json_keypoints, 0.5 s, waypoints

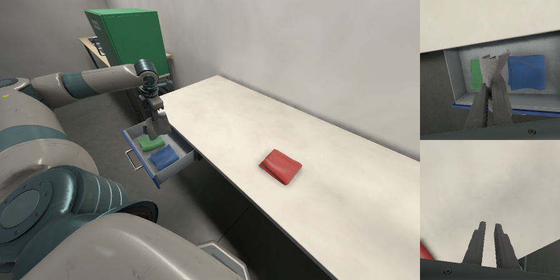R 527 -402 1002, 0 0 -100, -82 -58 0, 18. L 465 597 928, 9 33 -94, -26 -90 -34, 9. Base. Head 32 46. Camera 122 43 1366, 59 37 -72, 53 -85 0
{"right": {"points": [527.0, -402.1, 1121.8, 542.3, -390.9, 1001.8, 511.5, -412.8, 1001.8]}, "left": {"points": [454.2, 557.2, 1040.5, 461.5, 583.6, 922.8, 468.9, 609.6, 932.6]}, "base": [0.0, 0.0, 0.000], "head": [0.559, 0.802]}

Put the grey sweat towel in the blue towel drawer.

{"right": {"points": [527.0, -402.4, 1121.7, 542.4, -391.1, 1001.7, 511.5, -412.9, 1001.7]}, "left": {"points": [431.9, 591.0, 1021.6, 439.7, 619.7, 904.7, 445.9, 641.8, 913.1]}, "base": [0.0, 0.0, 0.001]}
